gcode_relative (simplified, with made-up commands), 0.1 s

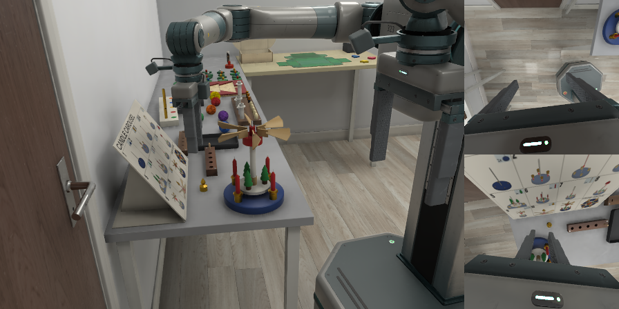R 671 -13 152, -1 0 -100, -42 -91 1, 35. L 414 441 260, 0 0 -100, 0 -100 0, 128. Base. Camera 766 892 541, -18 -89 -42, -97 22 -4

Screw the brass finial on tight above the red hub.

T1 G91 G1 X-2.2 Y-3.7 Z-10.3 A0.1 B0.0 C4.0 S34.7
